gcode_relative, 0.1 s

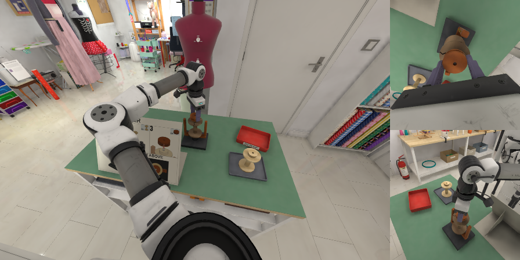R 783 118 196, 1 0 -100, 82 58 1, 53. Camera 251 16 611, 71 14 -69, 19 -98 0

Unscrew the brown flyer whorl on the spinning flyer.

G91 G1 X0.0 Y-0.1 Z0.0 A0.1 B0.0 C12.3 S43.0
